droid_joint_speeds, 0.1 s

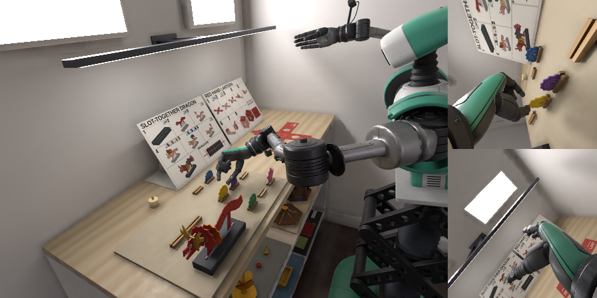R joints 27 112 24 135 -116 58 -23, 469 -229 492, 82 56 -14, 56 -83 -2, 96, tips 15 -12 123, 21 106 124, 4 106 125, -13 107 122, -28 104 102. L joints 96 44 -101 103 24 -93 48, 594 275 80, 10 75 -65, -99 3 -11, 12, tips 15 -28 124, 15 -66 125, 7 -44 74, -10 -41 65, -22 -39 59. Torso joints 227. Base. Camera 155 942 580, 49 -76 -43, -86 -50 -10

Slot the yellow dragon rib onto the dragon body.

[0.01, 0.00, 0.00, 0.00, 0.00, 0.00, 0.00, 0.00, 0.000, 0.000, 0.000, 0.000, 0.000, 0.000, 0.000, 0.000, 0.000, 0.000, 0.000, 0.000, 0.000, 0.000, 0.000, -0.12, -0.04, -0.03, -0.07, -0.09, 0.05, 0.09, 0.95, 0.000, 0.000, 0.000, 0.000, 0.000, 0.000, 0.000, 0.000, 0.000, 0.000, 0.000, 0.000, 0.000, 0.000, 0.000, 0.000, 0.000, 0.000, 0.00]
